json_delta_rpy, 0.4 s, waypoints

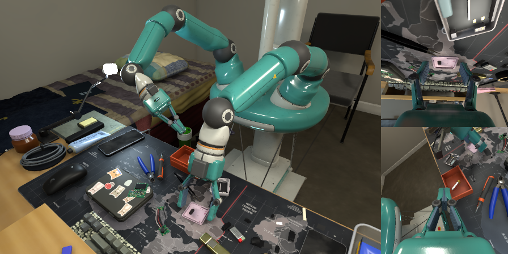R 603 -16 94, 2 83 -55, 88 -28 -39, 0. L 758 157 17, 46 6 -89, -14 99 0, 68. Camera 1074 398 503, -66 -53 -54, -61 79 -2

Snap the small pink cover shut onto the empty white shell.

{"right": {"position": {"x": -0.1, "y": 0.0, "z": 0.0}}, "left": {"position": {"x": 0.7, "y": 0.0, "z": 0.3}, "grip": 0.53}}
